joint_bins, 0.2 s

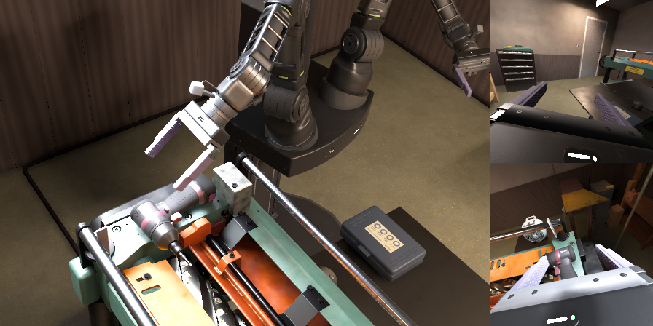R joints 78 -21 11 97 137 -49 56, 129 -733 279, -20 -75 -63, -96 26 -1, 110. L joints -15 -8 -60 135 75 66 29, 456 276 127, 76 -63 -14, -65 -75 -15, 110. Torso joints 579. Camera 858 -1438 1269, -43 58 -69, 76 64 7

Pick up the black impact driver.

121 138 131 119 148 107 109 255 128 128 128 128 128 128 128 255 128
